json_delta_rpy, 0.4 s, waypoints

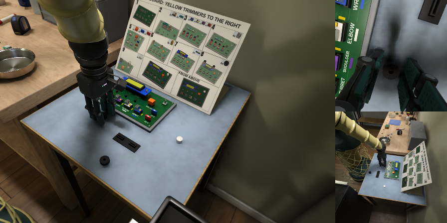R 641 -130 29, 0 0 -100, -95 -30 0, 33. Base. Camera 474 -585 494, 50 52 -70, 77 -63 9

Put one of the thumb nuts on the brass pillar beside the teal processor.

{"arm": {"position": {"x": 0.4, "y": 0.2, "z": 5.1}, "rotation": {"roll": 0.0, "pitch": 0.0, "yaw": 0.2}, "grip": 0.09}}
